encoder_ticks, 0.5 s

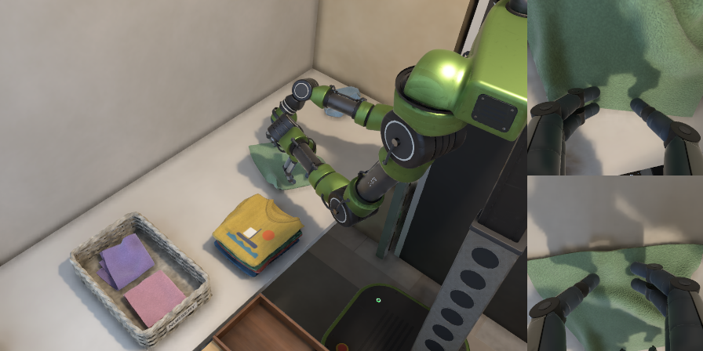R joints -7 23 70 27 -64 135, 645 -105 852, -2 -1 -100, -68 -73 2, 38, tips 0 -28 146, 12 27 147, -12 27 147. L joints -21 16 80 39 -102 85, 498 -8 851, 0 1 -100, -53 -85 -1, 38, tips 0 28 146, 12 -27 147, -12 -27 147. Torso joints 687. Base. Camera -140 978 2050, 44 -54 -72, -77 -64 1
1964,2306,2846,2351,1324,3581,38,0,-28,146,12,27,147,-12,27,147,1813,2230,2955,2495,892,3015,38,0,28,146,12,-27,147,-12,-27,147,687,0,0,2048

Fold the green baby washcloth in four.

1965,2306,2819,2358,1348,3568,38,0,-28,146,12,27,147,-12,27,147,1814,2231,2928,2497,912,2996,37,0,28,146,12,-26,147,-12,-26,147,687,0,0,2048
